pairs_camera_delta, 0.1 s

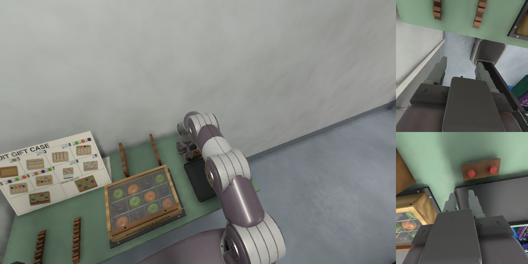R -59 137 976, 0 69 72, 92 -29 28, 31. L -494 468 537, 0 70 72, 92 -29 28, 70. Base. Camera 881, 0 -69 -72

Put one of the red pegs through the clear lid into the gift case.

R: position x=+0 y=+0 z=-1 | L: position x=+1 y=+0 z=-1 | base forward=+33 left=-22 turn_left=+0.1
